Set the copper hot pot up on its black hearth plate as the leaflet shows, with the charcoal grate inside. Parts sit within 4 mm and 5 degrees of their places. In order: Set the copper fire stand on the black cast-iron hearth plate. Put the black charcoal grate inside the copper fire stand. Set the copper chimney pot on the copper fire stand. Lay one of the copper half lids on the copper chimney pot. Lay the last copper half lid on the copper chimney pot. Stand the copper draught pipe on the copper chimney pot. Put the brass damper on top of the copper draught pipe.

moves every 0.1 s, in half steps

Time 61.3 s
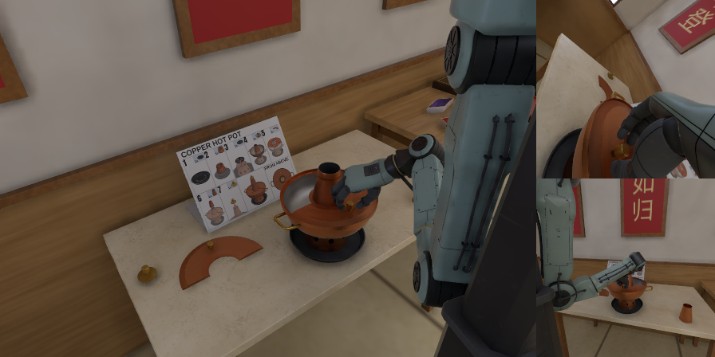C535 R549674463482593532402481500035t519528648i531582650m509583649r487549574e574645368

Rt500502500r500499505
hold
Ri500499500r500500502
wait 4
R500502500
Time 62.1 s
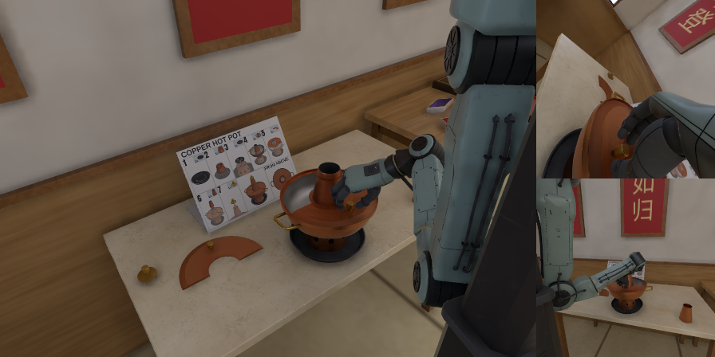C535 R549674463482593532402481500033t519530648i530582650m509583650r487548580e574645368

hold
hold
hold
R500476500t500499500i500502500m500501500
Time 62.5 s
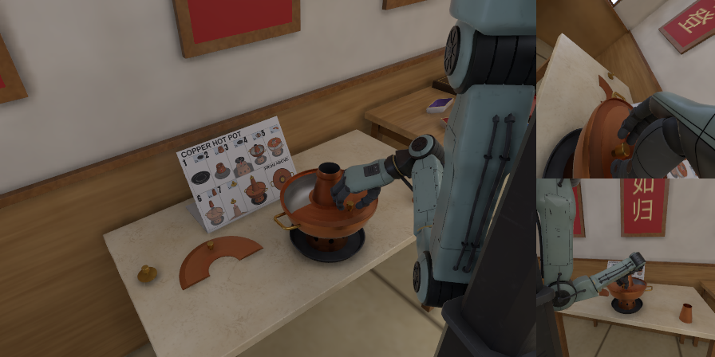C535 R549674463482593532402481500033t519530648i530582650m509583650r487548580e574645368

R496454499
R470448496
R442456493
R424468494501494498500
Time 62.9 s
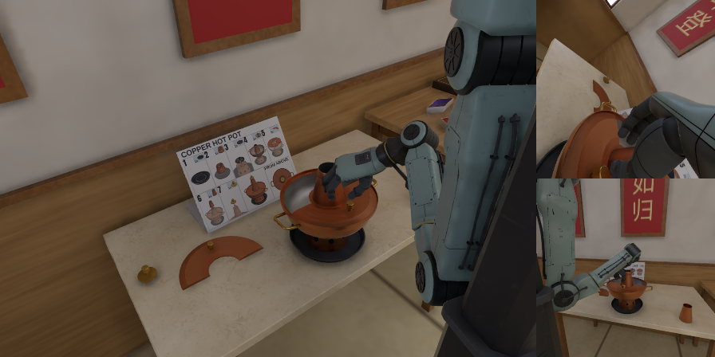C535 R541664462482593532402482499036t519529648i530584650m509584650r487548580e576645369

R414480494503490497500
R408490496503486497500
R406498498505484495500
R403504501505484495500
